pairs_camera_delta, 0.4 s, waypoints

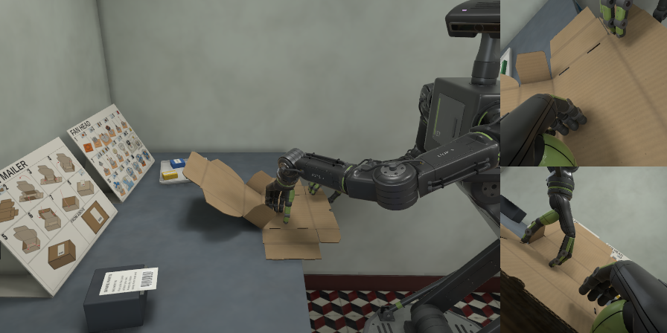R 245 106 1359, -66 75 10, -71 -57 -42, 57, tips 15 11 125, 21 83 126, 4 83 125, -12 83 122, -27 83 109. L 102 149 1224, -7 96 26, 17 27 -95, 70, tips 15 -5 125, 21 -90 125, 4 -90 125, -13 -90 122, -27 -91 109. Base. Camera 605, -2 -93 -36

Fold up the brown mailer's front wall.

R: position x=-21 y=-37 z=-14 rotation rx=+3.4 ry=+1.2 rz=-13.3 grip=-9 thumb thumb_x=+0 thumb_y=+3 thumb_z=-1 index index_x=+0 index_y=-4 index_z=+0 middle middle_x=+0 middle_y=-4 middle_z=-1 ring ring_x=+0 ring_y=-3 ring_z=+0 little little_x=+0 little_y=-1 little_z=+0 | L: position x=+2 y=+20 z=+8 rotation rx=-3.4 ry=-0.1 rz=-0.8 grip=+11 thumb thumb_x=+0 thumb_y=+0 thumb_z=+0 index index_x=+1 index_y=-22 index_z=-5 middle middle_x=-1 middle_y=+0 middle_z=+0 ring ring_x=+0 ring_y=+0 ring_z=+0 little little_x=+0 little_y=-1 little_z=-1 | base forward=-1 left=+0 turn_left=+0.0
